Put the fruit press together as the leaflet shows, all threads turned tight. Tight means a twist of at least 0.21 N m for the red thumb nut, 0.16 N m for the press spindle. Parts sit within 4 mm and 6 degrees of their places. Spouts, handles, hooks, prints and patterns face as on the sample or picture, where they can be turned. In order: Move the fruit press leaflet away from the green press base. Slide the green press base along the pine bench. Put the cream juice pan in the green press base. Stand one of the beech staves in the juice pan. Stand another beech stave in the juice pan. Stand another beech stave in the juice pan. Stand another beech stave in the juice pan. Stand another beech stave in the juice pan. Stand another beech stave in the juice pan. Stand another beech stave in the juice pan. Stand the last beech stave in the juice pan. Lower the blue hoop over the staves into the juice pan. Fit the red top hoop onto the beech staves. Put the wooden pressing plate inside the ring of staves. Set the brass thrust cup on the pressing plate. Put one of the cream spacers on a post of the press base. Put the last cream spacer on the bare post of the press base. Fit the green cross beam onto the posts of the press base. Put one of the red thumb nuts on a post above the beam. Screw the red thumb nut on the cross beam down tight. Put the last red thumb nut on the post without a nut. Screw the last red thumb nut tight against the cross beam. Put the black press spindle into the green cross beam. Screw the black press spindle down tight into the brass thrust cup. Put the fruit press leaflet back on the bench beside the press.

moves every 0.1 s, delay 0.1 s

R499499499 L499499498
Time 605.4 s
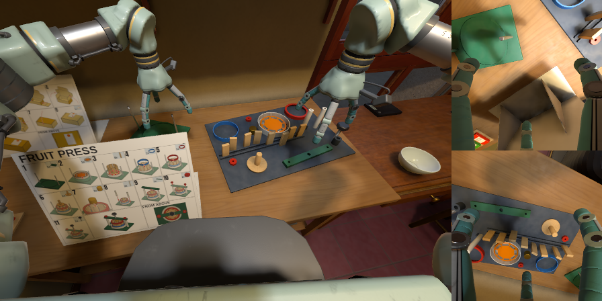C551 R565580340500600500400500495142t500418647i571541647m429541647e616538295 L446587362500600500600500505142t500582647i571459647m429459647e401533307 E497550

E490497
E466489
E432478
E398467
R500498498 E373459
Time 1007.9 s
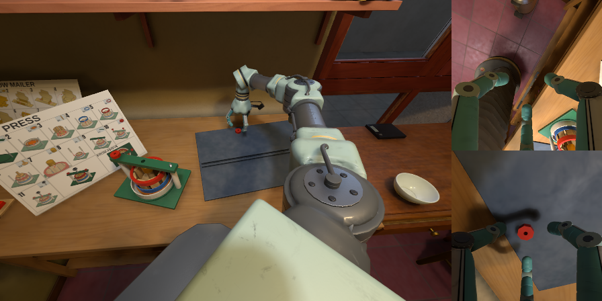C547 R515633417500600500436500423069t500458646i537521647m464521647e552563358 L364593244500600500414500551060t500538647i533481647m467481646e368547174 E451546

hold
R500498498
hold
R499502499t500504501i495497500m504497500
R496508500500499500500
R495515501t500505500i495497500m505497500
R496519500t500506500i495497500m505497500
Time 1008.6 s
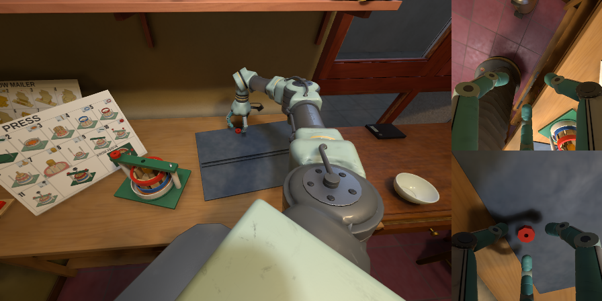C547 R514635418500600500437500423061t500461647i533519647m467519647e551563358 L364593244500600500414500551060t500538647i533481647m467481646e368547174 E451546

R499517499t500506500i495497500m505497500
Rt500505500i495497500m505497500
Rt500506500i495497500m505497500
Rt500506500i495497500m505497500
Rt500506500i495497500m505497500
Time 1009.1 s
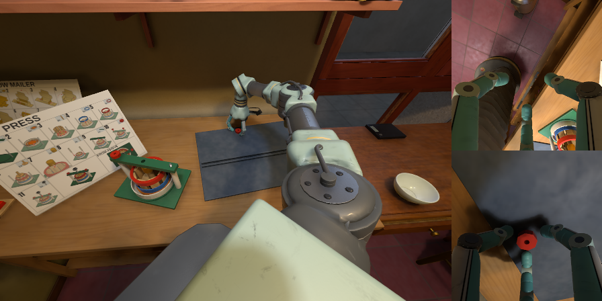C547 R513641418500600500437500422045t500470647i527515647m474515647e549566358 L364593244500600500414500551060t500538647i533481647m467481646e368547174 E451546

Rt500506500i495497500m505497500
Rt500506500i495497500m505497500
Rt500506500i495497500m505497500
Rt500506500i495497500m505497500
Rt500506500i495497500m505497500
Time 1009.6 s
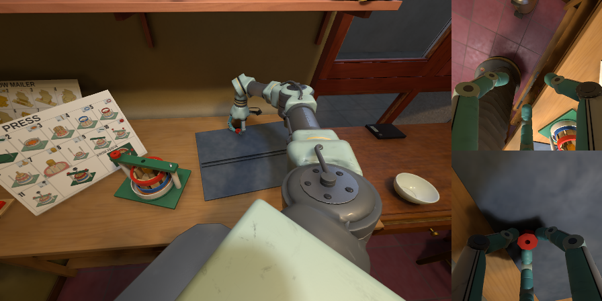C547 R513641418500600500437500422029t500479647i520511647m480511647e549566358 L364593244500600500414500551060t500538647i533481647m467481646e368547174 E451546

Rt500504498i495497497m505497497
Rt500508496i489493494m511493494
Rt500513493i483490490m517490490
Ri483490491m517490491
Rm517491491
Ri483490491
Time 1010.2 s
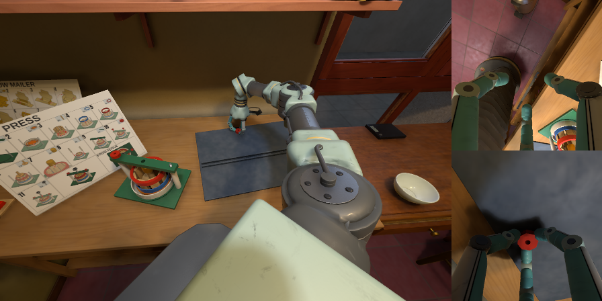C547 R513641418500600500437500422025t500481646i518511647m482510646e549566358 L364593244500600500414500551060t500538647i533481647m467481646e368547174 E451546

hold
Rm517492492
hold
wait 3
R499497497
hold
